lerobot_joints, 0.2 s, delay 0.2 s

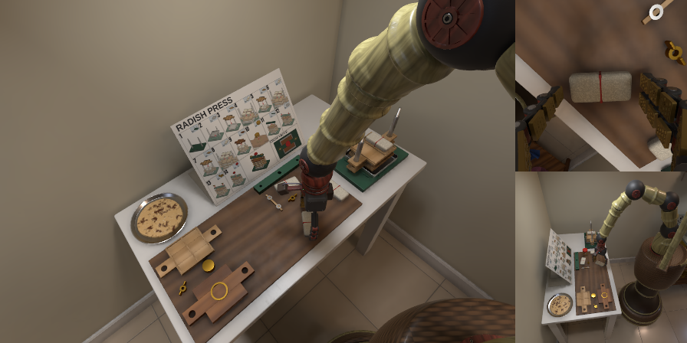R joints -29 21 43 96 0 20 118, 458 239 43, 0 0 -100, 100 1 0, 100. Torso joints 255. Camera 47 335 801, 62 6 -78, -1 -100 -8
{"j1.pos": -29.0, "j2.pos": 21.1, "j3.pos": 42.8, "j4.pos": 95.6, "j5.pos": 0.3, "j6.pos": 19.8, "j7.pos": 118.3, "grip.pos": 75, "t1.pos": 255.2}

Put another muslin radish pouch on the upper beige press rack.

{"j1.pos": -29.0, "j2.pos": 22.4, "j3.pos": 43.4, "j4.pos": 94.9, "j5.pos": 0.3, "j6.pos": 18.5, "j7.pos": 118.3, "grip.pos": 75, "t1.pos": 255.3}
